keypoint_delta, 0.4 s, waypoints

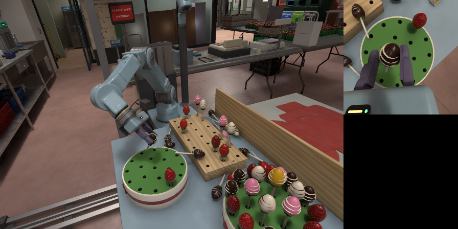R -98 367 487, 66 68 -32, -22 -23 -95, 36. Base. Camera 556, -4 50 87, 100 7 0

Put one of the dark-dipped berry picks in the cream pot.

R486541418544421457538401477 B500500500
